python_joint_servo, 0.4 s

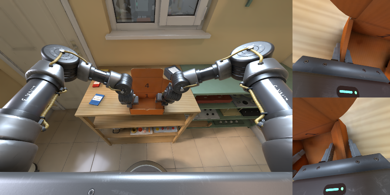R joints 97 18 -123 107 -45 -27 -5, 559 -101 39, 42 18 -89, 0 -98 -20, 45. L joints 94 11 -122 103 -59 -27 1, 557 105 22, 42 0 -91, 0 -100 0, 9. Torso joints 730. Base. Head 0 50. Camera 126 -1 602, 64 0 -77, 0 -100 0
right.servo_j([1.690, 0.316, -2.154, 1.872, -0.778, -0.465, -0.083])
right.gripper.move(0.045)
left.servo_j([1.649, 0.184, -2.126, 1.793, -1.028, -0.476, 0.011])
left.gripper.move(0.009)
torso.move(0.730)
base.move(0.000, 0.000, 0.000)
head.move(0.000, 0.873)

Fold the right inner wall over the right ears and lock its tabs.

right.servo_j([1.706, 0.153, -2.199, 1.807, -0.991, -0.451, 0.034])
right.gripper.move(0.020)
left.servo_j([1.641, 0.179, -2.133, 1.795, -1.021, -0.511, 0.014])
left.gripper.move(0.004)
head.move(0.001, 0.873)
